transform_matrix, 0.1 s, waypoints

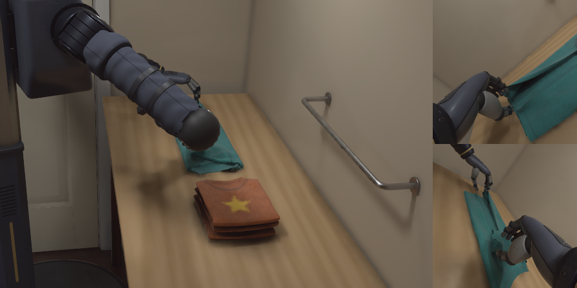R 429 -107 72, 31 18 -93, 81 46 36, 30, tips 15 24 124, 21 69 125, 4 70 125, -12 70 122, -28 72 109. L 578 173 60, 40 -22 -89, -77 45 -46, 30, tips 15 -24 125, 21 -69 126, 4 -70 125, -13 -70 122, -28 -72 109. Camera -372 -1442 864, 49 74 -46, 85 -52 7
right matrix: -0.494 0.811 0.314 0.429 0.869 0.459 0.182 -0.107 0.003 0.363 -0.932 0.072; gripper: 0.030; thumb: 0.015 0.024 0.124; index: 0.021 0.069 0.125; middle: 0.004 0.070 0.125; ring: -0.012 0.070 0.122; little: -0.028 0.072 0.109
left matrix: -0.498 -0.770 0.399 0.578 -0.867 0.447 -0.220 0.173 -0.009 -0.456 -0.890 0.060; gripper: 0.030; thumb: 0.015 -0.024 0.125; index: 0.021 -0.069 0.126; middle: 0.004 -0.070 0.125; ring: -0.013 -0.070 0.122; little: -0.028 -0.072 0.109

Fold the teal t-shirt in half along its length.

right matrix: -0.501 0.817 0.286 0.430 0.866 0.472 0.166 -0.103 0.001 0.330 -0.944 0.082; gripper: 0.031; thumb: 0.015 0.023 0.124; index: 0.021 0.070 0.125; middle: 0.004 0.071 0.125
left matrix: -0.533 -0.772 0.346 0.575 -0.846 0.489 -0.211 0.175 -0.006 -0.406 -0.914 0.069; gripper: 0.031; middle: 0.004 -0.071 0.125; little: -0.028 -0.071 0.109
